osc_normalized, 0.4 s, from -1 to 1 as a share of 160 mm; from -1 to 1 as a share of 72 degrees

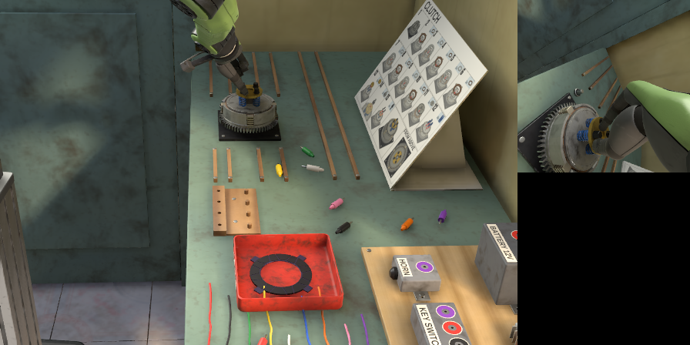R 347 -506 110, 16 -47 -87, 96 28 3, 6, tips 15 32 124, 16 62 126, 7 44 74, -10 40 66. Base. Camera -1148 -604 814, 85 3 -53, 5 -100 3

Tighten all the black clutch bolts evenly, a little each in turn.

[-0.002, 0.003, -0.014, -0.013, -0.003, 0.054, 0.87, 0.000, 0.000, 0.000, 0.000, 0.000, 0.000, 0.000, 0.000, 0.000, 0.000, 0.000, 0.000, 0.000, 0.000, 0.000]
